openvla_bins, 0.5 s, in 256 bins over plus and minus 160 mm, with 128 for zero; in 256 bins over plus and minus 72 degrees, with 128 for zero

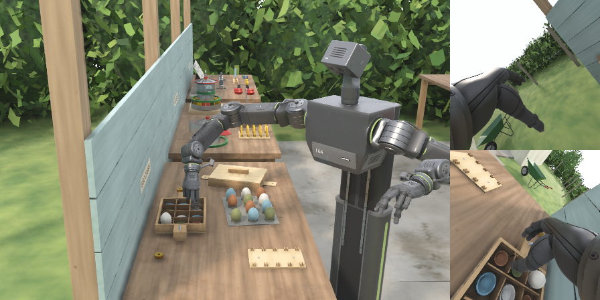R -113 201 1815, -1 95 31, 3 31 -95, 53, tips 12 7 105, 20 72 105, 5 72 106, -8 34 55, -18 33 50. L 432 172 1259, -47 88 -6, 66 40 64, 81, tips 13 11 103, 20 -89 104, 5 -90 105, -8 -34 56, -18 -32 50. Base. Camera 882, 0 -95 -32

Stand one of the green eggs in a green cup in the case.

194 121 150 128 97 117 171 128 127 128 128 128 128 128 128 128 128 128 128 128 128 128 128 128 128 128 128 128 255 128 128 128 128 128 128 128 128 128 128 128 128 128 128 128 128 128 128
